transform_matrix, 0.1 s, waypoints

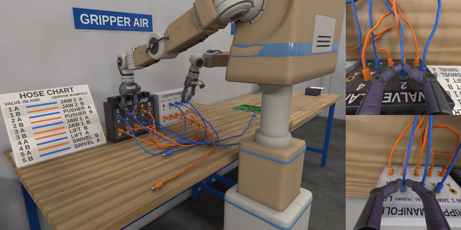R 558 -122 137, 34 0 -94, -1 100 0, 2, tips 0 -9 147, 0 10 148. L 561 251 137, 1 0 -100, -1 100 0, 0, tips 0 7 146, 0 -9 147. Base. Camera -352 835 416, 71 -66 -27, -69 -73 -3
right matrix: -0.940 -0.006 0.341 0.558 -0.006 1.000 0.003 -0.122 -0.341 0.000 -0.940 0.137; gripper: 0.002; thumb: 0.000 -0.009 0.147; index: 0.000 0.010 0.148
left matrix: -1.000 -0.014 0.012 0.561 -0.014 1.000 0.002 0.251 -0.012 0.002 -1.000 0.137; gripper: 0.000; thumb: 0.000 0.007 0.146; index: 0.000 -0.009 0.147
base: 0.000 0.000 0.000

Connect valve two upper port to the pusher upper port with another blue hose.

right matrix: -0.942 -0.009 0.334 0.559 -0.009 1.000 0.001 -0.120 -0.334 -0.002 -0.943 0.137; gripper: 0.000; thumb: 0.000 0.000 0.143; index: 0.000 -0.002 0.143
left matrix: -0.999 -0.014 0.035 0.555 -0.014 1.000 0.006 0.251 -0.035 0.006 -0.999 0.139; thumb: 0.000 -0.005 0.140; index: 0.000 0.011 0.137
